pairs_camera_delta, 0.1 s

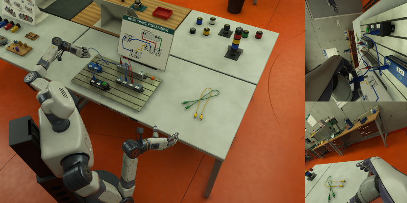R 68 154 1361, 35 -45 82, 92 31 -22, 96, tips 15 -12 123, 21 106 124, 4 106 125, -13 107 122, -28 104 102. L -440 -335 1855, 70 -10 71, -63 -54 56, 2, tips 18 -34 107, 19 -56 108, 6 -45 63, -10 -43 56, -22 -42 50. Base. Camera 1400, -4 -62 -78

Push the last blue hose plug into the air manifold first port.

R: position x=+0 y=+0 z=+0 | L: position x=-1 y=+13 z=+40 rotation rx=+3.7 ry=+0.8 rz=+4.3 grip=-2 thumb thumb_x=+1 thumb_y=-18 thumb_z=-10 index index_x=+4 index_y=+18 index_z=-13 middle middle_x=+0 middle_y=+0 middle_z=+0 ring ring_x=+0 ring_y=+0 ring_z=+0 little little_x=+0 little_y=+0 little_z=+0 | base forward=+0 left=+0 turn_left=+0.0
